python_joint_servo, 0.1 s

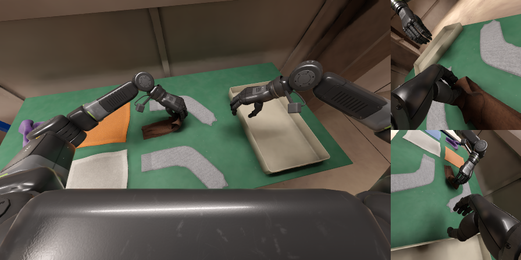R joints 62 66 -65 117 97 -61 -29, 380 -194 972, 0 1 -100, 27 96 1, 46, tips 15 16 124, 21 77 125, 4 77 125, -13 78 122, -28 80 109. L joints 54 37 -63 92 97 -70 -60, 420 81 880, -1 -8 -100, 21 97 -8, 4, tips 17 -41 123, 21 -61 126, 4 -58 126, -13 -53 122, -28 -54 109. Torso joints 333. Base. Head 0 60. Camera 66 -1 1406, 48 0 -88, 0 -100 0
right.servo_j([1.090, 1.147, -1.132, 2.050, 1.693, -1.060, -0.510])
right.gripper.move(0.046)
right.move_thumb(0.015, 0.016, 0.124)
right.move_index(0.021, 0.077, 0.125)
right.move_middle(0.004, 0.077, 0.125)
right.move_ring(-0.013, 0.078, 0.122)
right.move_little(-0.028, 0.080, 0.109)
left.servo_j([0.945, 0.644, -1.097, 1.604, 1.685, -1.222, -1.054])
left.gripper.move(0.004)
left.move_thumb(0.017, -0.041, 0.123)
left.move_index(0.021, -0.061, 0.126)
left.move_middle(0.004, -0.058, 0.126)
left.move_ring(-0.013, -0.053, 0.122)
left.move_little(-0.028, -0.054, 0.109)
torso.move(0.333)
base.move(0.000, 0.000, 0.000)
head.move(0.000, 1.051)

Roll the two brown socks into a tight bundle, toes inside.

right.move_index(0.021, 0.078, 0.125)
left.servo_j([0.877, 0.695, -1.039, 1.619, 1.749, -1.157, -1.091])
left.gripper.move(0.000)
left.move_thumb(0.019, -0.069, 0.108)
left.move_index(0.020, -0.039, 0.117)
left.move_middle(0.005, -0.047, 0.120)
left.move_ring(-0.012, -0.052, 0.121)
